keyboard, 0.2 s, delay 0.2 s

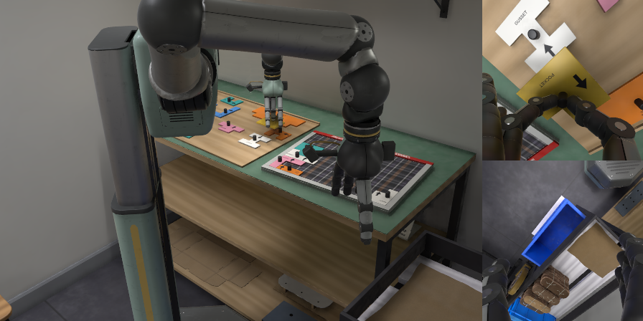R 180 534 777, 0 100 0, -3 0 100, 126, tips 0 -75 145, 23 74 147, 0 74 147, -23 74 147. L 80 786 1779, -1 100 -3, 0 3 100, 7, tips 0 13 144, 23 -86 142, 0 -12 146, -23 -78 145. Base. Camera 873, -2 48 88, 100 5 0

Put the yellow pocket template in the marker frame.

L> d44 s23 q1 x7
